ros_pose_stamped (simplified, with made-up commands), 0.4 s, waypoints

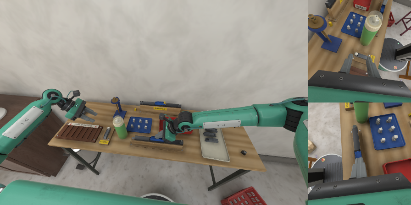R 461 29 94, 1 61 -79, 100 2 2, 0. L 500 404 166, 11 -63 -77, -98 -18 0, 38. Base. Camera 133 11 679, 72 8 -69, 11 -99 0
right_pose: {position: {x: 0.4608, y: 0.0288, z: 0.0944}, orientation: {x: -0.662, y: -0.678, z: -0.232, w: 0.221}}
right_gripper: {position: 0.0000}
left_pose: {position: {x: 0.4998, y: 0.4043, z: 0.1662}, orientation: {x: 0.721, y: -0.603, z: 0.262, w: 0.220}}
left_gripper: {position: 0.0380}
base: {forward: 0.0000, left: 0.0000, turn_left: 0.000}

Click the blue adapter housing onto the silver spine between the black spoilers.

right_pose: {position: {x: 0.4568, y: 0.0283, z: 0.0986}, orientation: {x: -0.670, y: -0.675, z: -0.219, w: 0.219}}
left_pose: {position: {x: 0.5005, y: 0.4042, z: 0.1670}, orientation: {x: 0.722, y: -0.603, z: 0.261, w: 0.219}}
base: {forward: 0.0000, left: 0.0001, turn_left: 0.001}
